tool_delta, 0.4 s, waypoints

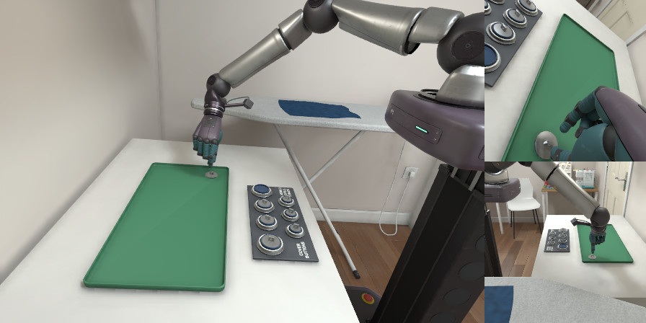R -61 378 759, 0 100 0, -15 0 -99, 10, tips 15 29 124, 15 64 125, 6 44 74, -10 40 66, -21 39 59. Camera 433, 4 44 90, 100 -8 0

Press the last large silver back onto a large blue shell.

R498500516500500503495t500504500i500496500m500500500r500500499l500500500
